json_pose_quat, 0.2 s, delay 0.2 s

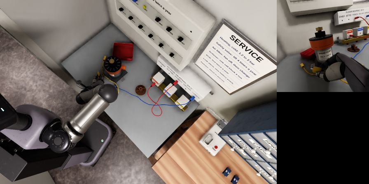R 454 -9 56, 66 56 -50, 66 -75 3, 2, tips 13 30 105, 13 51 106, 6 38 53, -8 36 48. Base. Camera 232 -443 1154, 23 14 -96, 53 -85 1
{"arm": {"position": [0.454, -0.009, 0.056], "rotation": [0.163, -0.808, -0.310, -0.474], "gripper": 0.002, "thumb": [0.013, 0.030, 0.105], "index": [0.013, 0.051, 0.106], "middle": [0.006, 0.038, 0.053], "ring": [-0.008, 0.036, 0.048]}, "base": [0.000, 0.000, 0.000]}

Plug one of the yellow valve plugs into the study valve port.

{"arm": {"position": [0.404, -0.117, 0.059], "rotation": [0.175, -0.782, -0.299, -0.519], "gripper": 0.000, "thumb": [0.014, 0.049, 0.098], "index": [0.017, 0.032, 0.099], "ring": [-0.008, 0.036, 0.047]}, "base": [0.000, 0.000, 0.001]}
